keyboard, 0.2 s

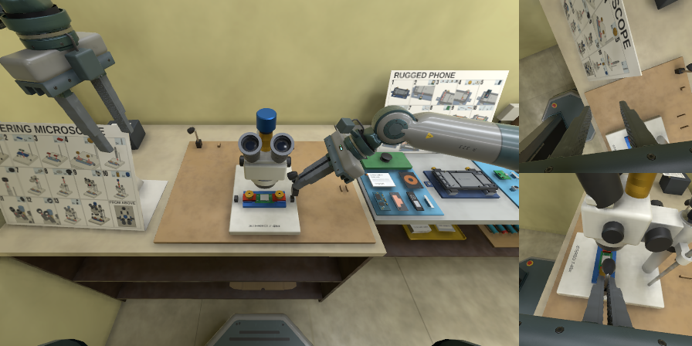R 108 443 361, -67 75 0, 0 0 100, 7. L -295 259 334, 0 100 0, 21 0 98, 53. Base. Head 0 48. Camera 559, 0 74 67, 100 0 0

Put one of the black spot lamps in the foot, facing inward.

R> f1 x7
